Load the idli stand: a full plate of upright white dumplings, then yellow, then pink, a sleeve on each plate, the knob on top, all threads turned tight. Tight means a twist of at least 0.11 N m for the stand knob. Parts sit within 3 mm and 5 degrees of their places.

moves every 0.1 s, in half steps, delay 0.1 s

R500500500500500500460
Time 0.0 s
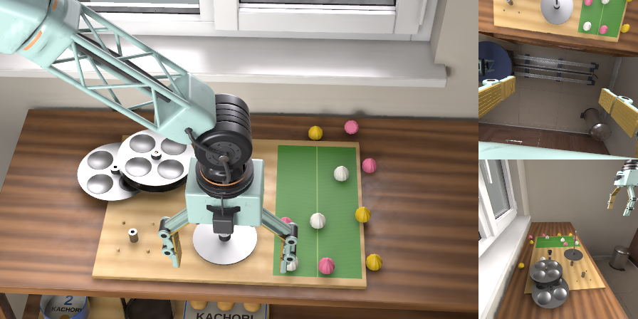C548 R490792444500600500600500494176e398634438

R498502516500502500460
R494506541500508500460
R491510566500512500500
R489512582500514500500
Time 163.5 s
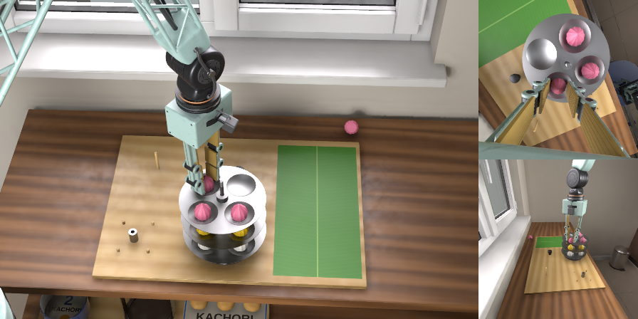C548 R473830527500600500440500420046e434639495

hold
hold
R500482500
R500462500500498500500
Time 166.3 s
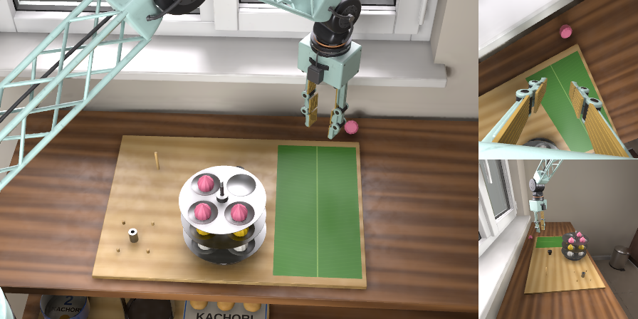C548 R543841580499600499581500441054e467689519

R563538547505464496500
R558540543504464495500
R550542540504462495500
R545540536502462497500
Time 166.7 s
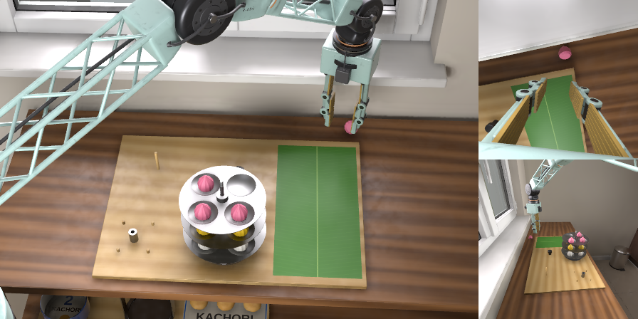C548 R556849590498600499594501466054e474709524

R536538532502464497500
R526534529504466495500
R512520517504480495500
R505506506502494497500
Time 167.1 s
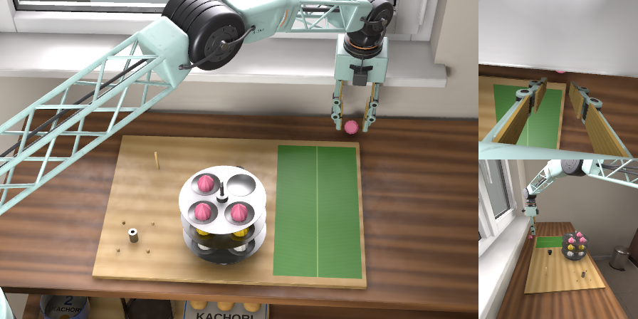C548 R562857596499600499600501492054e478727528

hold
R500500500501500498500
R502502501503500500500
R502504511514500498500
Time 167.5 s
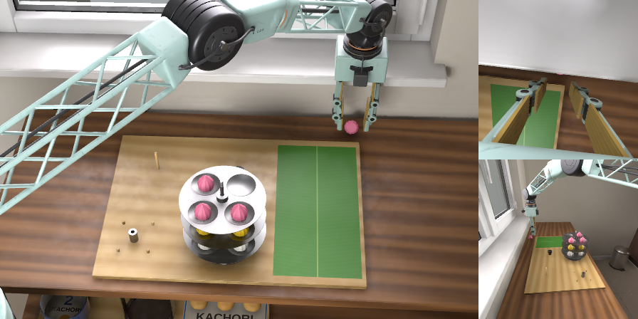C548 R563857596500600500600500493054e478728528

R503508522526500499500
R501508526531500498500
R504512528531500498500
R502524521
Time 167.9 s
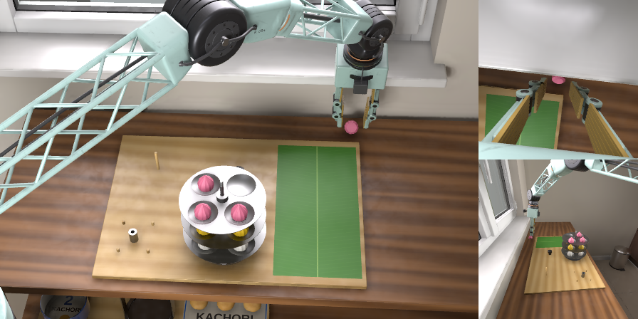C548 R563859601501599516600500493054e479722524

R502540514
R500548513504500501500
R500536507503500500500
R500516503
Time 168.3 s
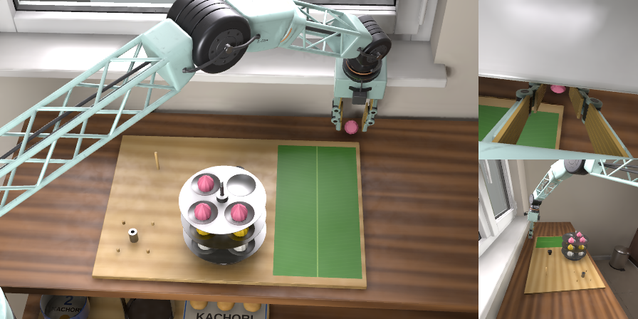C548 R563867604501598522600501493054e480726524

hold
R500500500
R500500500500500500486
R500502500
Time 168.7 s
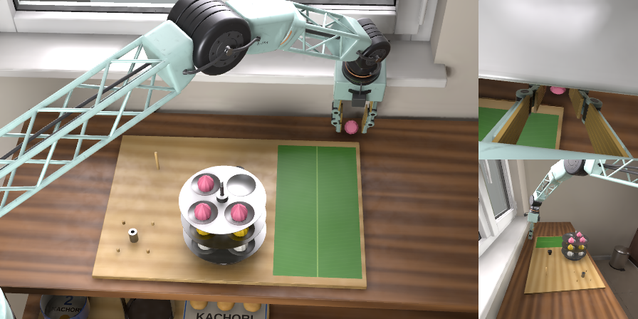C548 R563868605501597522600500493054e480727524

hold
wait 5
R500500500500500500497
hold
hold
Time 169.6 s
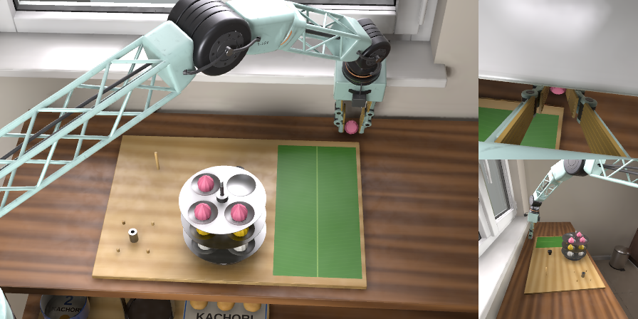C548 R563868605501597522600501493040e480727524

hold
hold
hold
R499472484487500500500
R497444470476500502500
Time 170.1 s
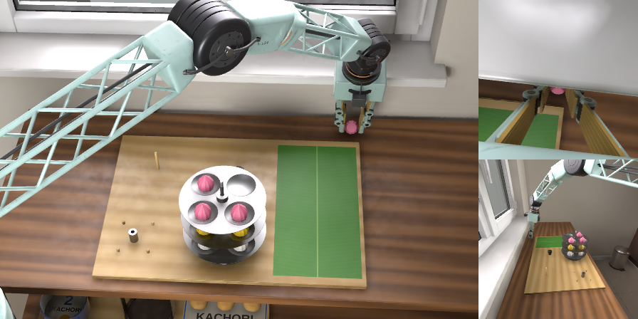C548 R563868605501597522600501493037e480727524

R496438465470500500500
R497454460469500502500
R494452448479492502500
R491438428490484500500
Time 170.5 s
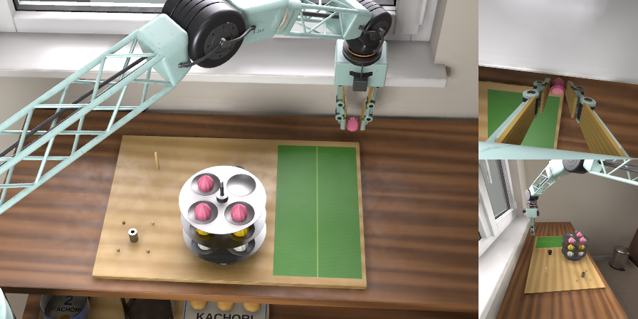C548 R563858597500600505600500493037e478725527

R487438410497476500500
R483456402497470500500
R481474396496466502500
R479482394498464503500
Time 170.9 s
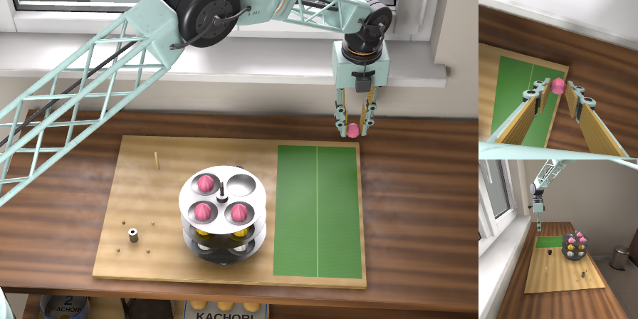C548 R560847580501600501599499510037e476704518

R483494412499470504500
R487502430502478504500
R490506443504480505500
R492506444505482506500
